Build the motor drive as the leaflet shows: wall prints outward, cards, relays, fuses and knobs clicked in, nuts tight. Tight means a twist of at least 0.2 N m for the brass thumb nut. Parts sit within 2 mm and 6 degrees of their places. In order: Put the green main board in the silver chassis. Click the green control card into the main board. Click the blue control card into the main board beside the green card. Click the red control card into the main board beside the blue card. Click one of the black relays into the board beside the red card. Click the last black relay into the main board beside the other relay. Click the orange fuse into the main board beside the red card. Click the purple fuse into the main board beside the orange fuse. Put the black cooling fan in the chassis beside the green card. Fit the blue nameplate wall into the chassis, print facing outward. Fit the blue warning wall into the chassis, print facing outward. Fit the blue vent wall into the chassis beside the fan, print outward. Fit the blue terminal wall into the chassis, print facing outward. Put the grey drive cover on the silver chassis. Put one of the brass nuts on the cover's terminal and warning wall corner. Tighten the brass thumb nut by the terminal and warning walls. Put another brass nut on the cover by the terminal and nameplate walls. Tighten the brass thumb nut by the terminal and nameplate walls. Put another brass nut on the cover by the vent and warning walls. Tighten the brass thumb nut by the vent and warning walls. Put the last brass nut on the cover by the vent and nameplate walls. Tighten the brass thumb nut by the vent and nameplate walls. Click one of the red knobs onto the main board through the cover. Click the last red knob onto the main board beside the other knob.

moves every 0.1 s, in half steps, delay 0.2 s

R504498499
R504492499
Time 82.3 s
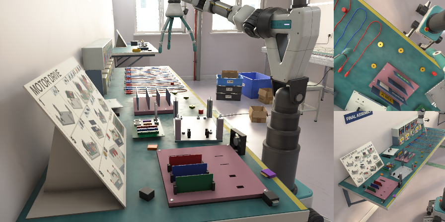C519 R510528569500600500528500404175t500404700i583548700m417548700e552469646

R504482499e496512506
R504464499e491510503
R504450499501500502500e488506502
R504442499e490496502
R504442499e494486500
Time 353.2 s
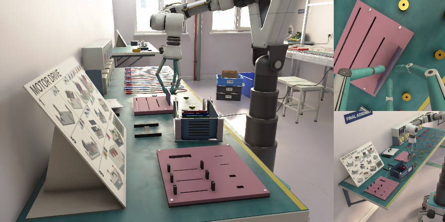C519 R503571535492600499599508514022t500483699i515509699m484509699e507489624

Rt500505500i496498500m504498500
Rt500505500i496498500m504498500
Rt500505500i496498500m504498500
Rt500505500i496498500m504498500
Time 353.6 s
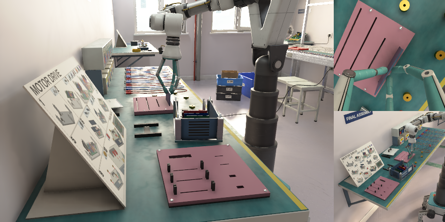C519 R503571535492600499599508514010t500490699i510506699m489506699e507489624

Rt500500499i496497500m504497500
Rt500499500i495497500m500499500
Ri495496499
R504496499t500514495i487491493m514491493
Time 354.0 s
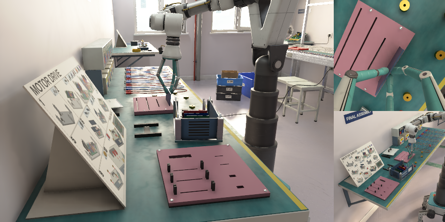C519 R503571535492600499599508514004t500491700i507505700m493505700e507489624

R504480499t500526489i474484484m529483484
R503462497t500535483i463478475m539477475
R505446492500494500500t500533484m538478476e494472500
R509440484502486499500m537478477
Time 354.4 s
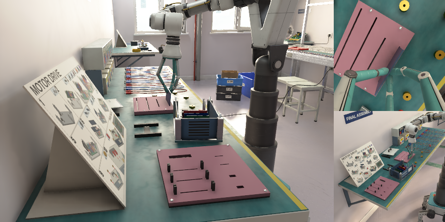C519 R503570535492600499599508514000t500493699i503503699m495503698e507488624

R516442468504474499500t500531485i465477477
R521452454506464498500
R526462444506456498500
R528468438506450498500
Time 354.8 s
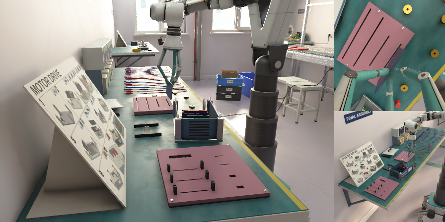C519 R504560532492600499597508524000t500494698i502504698m496504698e504484622

R532472431505444496500
R539470420505434496500
R545466402505418496500
R554462386506406493500
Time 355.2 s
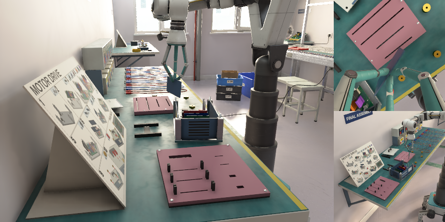C519 R509555521494600500585505553000t500494698i502504698m496504698e500482610

R555460384506404493500
R552464391504410494500
R542470412502426495500
R533476433500442496500
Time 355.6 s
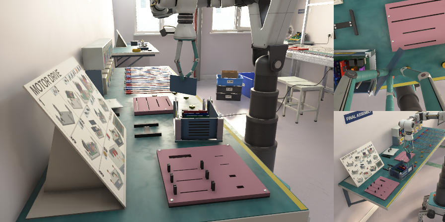C519 R518549503498600502545499589000t500494698i502504698m496504698e497479589

R526484448501454497500
R522490456499462498500
R517504466499472498500
R514512474499480498500
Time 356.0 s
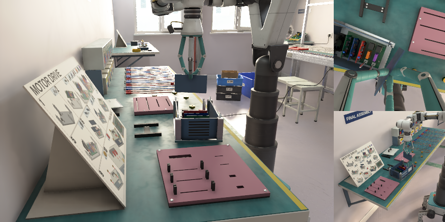C519 R523545491499600503512497599000t500494698i502504698m496504698e497476574

R508514486
R506506493500494500500
hold
hold
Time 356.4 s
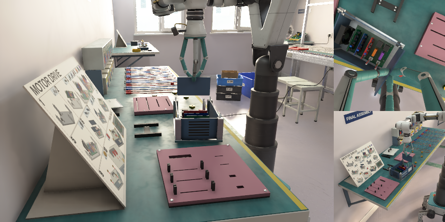C519 R525547487500600502500498600000t500494698i502504698m496504698e498477569

R502498499
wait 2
R499498509498498501500
R497500516497494499500
R495506517497494497500
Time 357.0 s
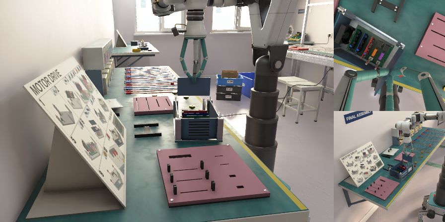C519 R525547487500600502499498600000t500494698i502504698m496504698e498477569

R495512510497496492500
R494514502499498492500
R496514500501500491500
R499510498500500494500
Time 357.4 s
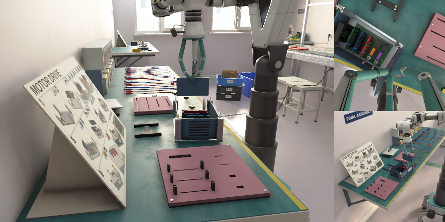C519 R524549489502600501496499600000t500494698i502504698m496504698e497478573

R501508497500500494500
R502506499
R502506499
R502506499
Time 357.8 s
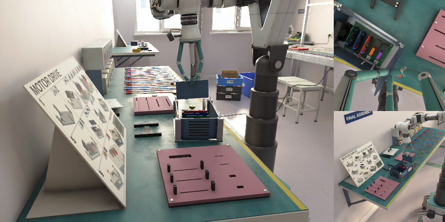C519 R524551489507600501496500600000t500494698i502504698m496504698e497481575

R501506497
R499506498
R497506499
R497506499
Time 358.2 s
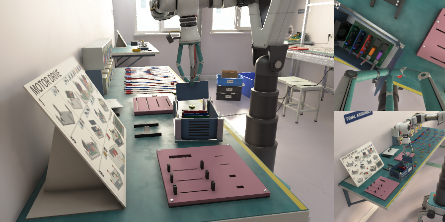C519 R523552489508600501496500600000t500494698i502504698m496504698e498482575

R500506500
R504506499501500504500
R506508498500500506500
R512512498500500513500
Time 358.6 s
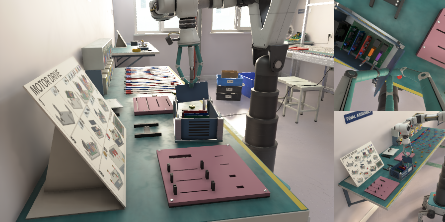C519 R523554489508600501496500600000t500494698i502504698m495504698e498482575

R516514498499500515500
hold
R510504498500500506500
hold
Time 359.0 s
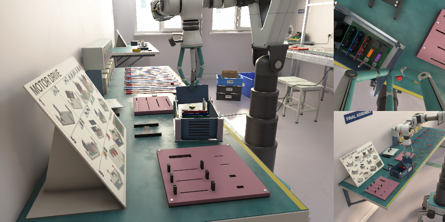C519 R524556489502600501496499600000t500494698i502504698m496504698e498482574

hold
hold
hold
R502514499
R502534499
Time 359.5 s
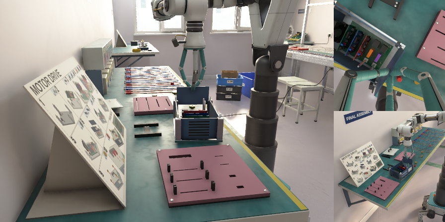C519 R525557489499600501496499600000t500494698i502504698m496504698e498482573

R504554499501500502500
R504560499
R504554499
R504540499
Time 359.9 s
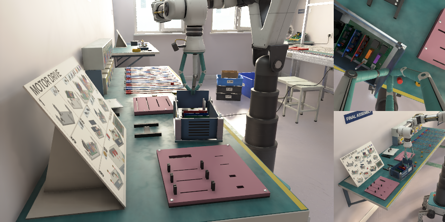C519 R525561489499600501496499600000t500494698i502504698m496504698e498485573

R502522499
hold
hold
hold
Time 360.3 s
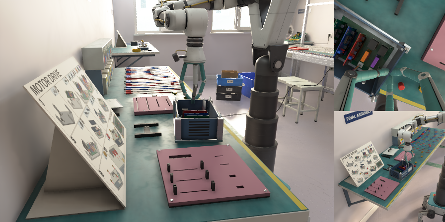C519 R525570489499600501496499600000t500494698i502504698m496504698e499489573

Rt500516493i481488490m520488490
R502498499t500500501i500500501m500500501
Rt500499500i501500500m499500500
R503498501t500499500i501500500m499500500
Rt500499499i501500499m499500499
Rt500498499i502501499m499501499
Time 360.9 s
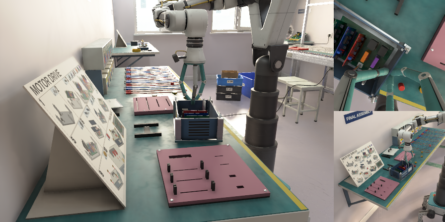C519 R525570489498600501496499600003t500492699i504506699m494505699e499489573

Rt500492500i508503500m495503500
R502496499t500491501m494502501
Rt500495501i507502501
Rm497501501
hold
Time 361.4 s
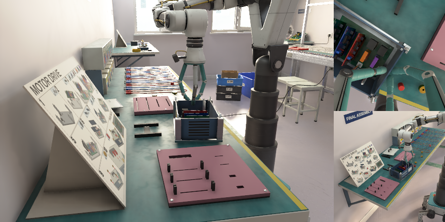C519 R525570490499600501496499600015t500485699i511508699m489508699e499489573

Ri501500500
Rm499500500
R504496499t500497501i503501500m497501500
R504480499t500494501i505502500m495503500
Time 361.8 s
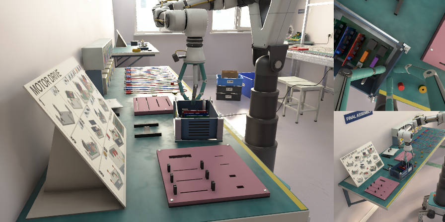C519 R525569490498600501496499600019t500484699i514508699m487508700e499488573

R502464499t500495500i505502500
R492450503500504500500m497502500
R482448509500508500500
R465456515498514501500
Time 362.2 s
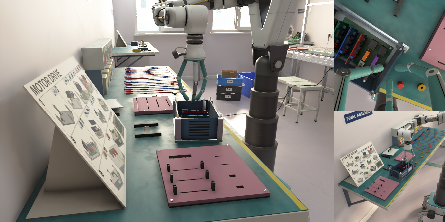C519 R525566490498600501496499600030t500478700i518510700m482511700e499487573

R454468521498518501500
R446482526498520501500
R440490528497522499500
R431494532497526499500
